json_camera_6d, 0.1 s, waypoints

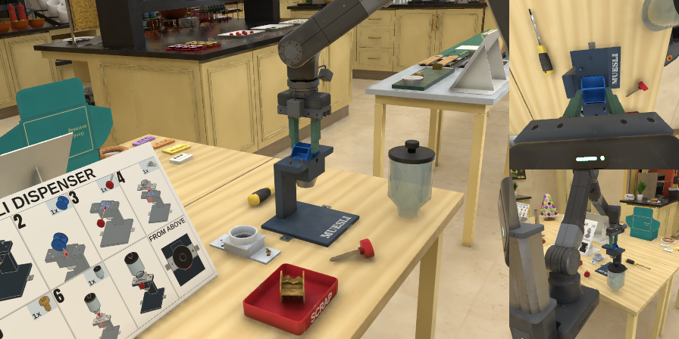R 114 -54 1145, 6 93 37, 80 17 -57, 41. Base. Camera 1325, -6 -93 -36
{"arm": {"position": [0.114, -0.054, 1.145], "rotation": [0.591, -0.329, 0.737, 0.805, 0.171, -0.569], "gripper": 0.041}, "base": [0.000, 0.000, 0.000]}

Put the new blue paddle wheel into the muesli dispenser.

{"arm": {"position": [0.114, -0.049, 1.147], "rotation": [0.586, -0.327, 0.741, 0.808, 0.170, -0.564], "gripper": 0.059}, "base": [0.000, 0.001, 0.000]}
